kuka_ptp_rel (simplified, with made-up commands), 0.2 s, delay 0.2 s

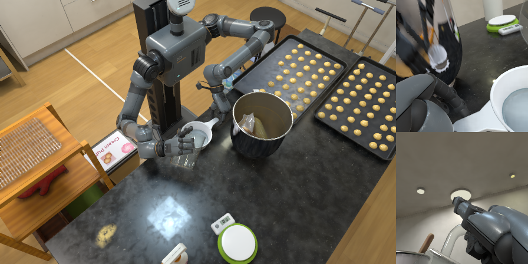R joints -1 37 36 120 116 -39 -13, 539 -356 208, 60 79 -12, 49 -24 84, 0, tips 68 95 79, 25 42 60, 6 42 54, -14 42 48. L joints 100 39 -74 107 -113 73 -78, 453 -148 61, 0 -34 -94, -100 1 0, 14, tips 17 -26 124, 25 -67 125, 6 -45 64, -14 -43 56. Torso joints 534. Camera 902 -769 1111, -37 41 -83, 72 69 2

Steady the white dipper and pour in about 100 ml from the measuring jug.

R: PTP_REL {A1 0.20, A2 -0.22, A3 -0.11, A4 0.22, A5 -0.14, A6 -0.08, A7 -0.64}
L: GRIP(0.0)
